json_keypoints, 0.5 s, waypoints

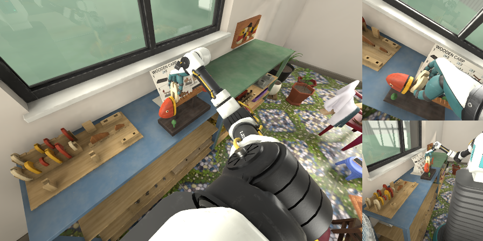R 528 -458 273, 0 22 -98, 100 -1 0, 35, tips 15 12 124, 15 77 125, 6 45 63, -10 43 56, -22 42 51. Base. Head -43 49. Camera 49 -59 740, 48 -44 -76, -68 -73 0
{"arm": {"points": [527.9, -484.3, 390.1, 500.8, -457.6, 273.1, 555.4, -458.1, 273.1], "thumb": [15.3, 11.7, 124.5], "index": [15.1, 77.2, 125.3], "middle": [6.3, 45.3, 63.2], "ring": [-10.2, 42.7, 55.8], "little": [-21.7, 41.6, 50.9]}, "base": [0.0, 0.0, 0.000], "head": [-0.750, 0.855]}

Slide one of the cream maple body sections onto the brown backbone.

{"arm": {"points": [526.8, -476.1, 359.4, 507.2, -457.1, 240.9, 546.6, -457.2, 240.9], "thumb": [16.3, 24.7, 123.4], "index": [15.5, 65.6, 124.2], "middle": [6.3, 44.9, 63.4], "ring": [-10.6, 42.2, 56.3], "little": [-21.3, 41.6, 51.0]}, "base": [-0.1, 0.0, 0.000]}
